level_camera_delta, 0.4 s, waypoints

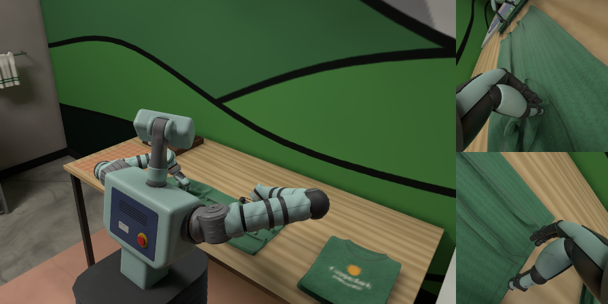R 167 958 1188, -17 96 -21, 61 27 75, 70, tips 12 -2 104, 18 81 105, 3 80 105. L -185 996 1487, 2 100 0, -89 2 45, 0, tips 12 -30 106, 17 -42 105, 5 -43 107. Base. Camera 1020, 1 45 89, 100 -3 0

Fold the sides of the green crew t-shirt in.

R500500500501500499499t500501500i500500500m500500500 L497490497500500500501t503478492i500512495m499510495 B500500500
